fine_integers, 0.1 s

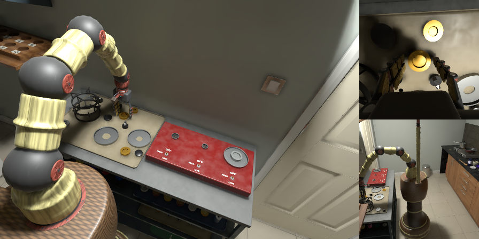R 675 102 35, 1 0 -100, -4 -100 0, 75. Base. Camera -166 -377 912, 72 11 -68, 28 -95 14
67454,10166,3469,-31378,631,-127,7545,0,0,0

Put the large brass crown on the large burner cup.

67329,10196,3097,-31389,631,-113,4943,-5,2,3
